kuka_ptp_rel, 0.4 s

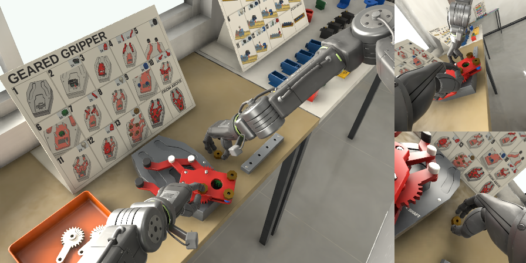R joints 97 52 -120 121 40 -63 93, 495 -190 19, -1 0 -100, 100 -9 -1, 25, tips 13 21 104, 20 60 105, 5 59 105, -8 35 48, -18 35 43. L joints 94 44 -113 114 107 -20 -9, 429 10 66, -15 -30 -94, -40 89 -22, 0, tips 27 -65 79, 24 -93 102, 4 -33 54, -8 -31 50, -19 -31 46. Torso joints 605. Base. Camera 199 316 701, 40 -56 -72, -80 -59 1

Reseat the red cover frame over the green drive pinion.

R: PTP_REL {A1 6.13, A2 1.65, A3 2.37, A4 2.31, A5 7.86, A6 -2.75, A7 -4.35}
R: GRIP(27.4)
R: SET_thumb({thumb_x -0.1, thumb_y -1.0, thumb_z 0.0})
R: SET_middle({middle_x 1.0, middle_y 0.9, middle_z 0.0})
R: SET_ring({ring_x 0.1, ring_y -0.9, ring_z 4.9})
R: SET_little({little_x 0.9, little_y -2.0, little_z 4.7})
L: PTP_REL {A1 0.05, A2 0.01, A3 0.02, A4 0.02, A5 0.04, A6 -0.04, A7 0.01}
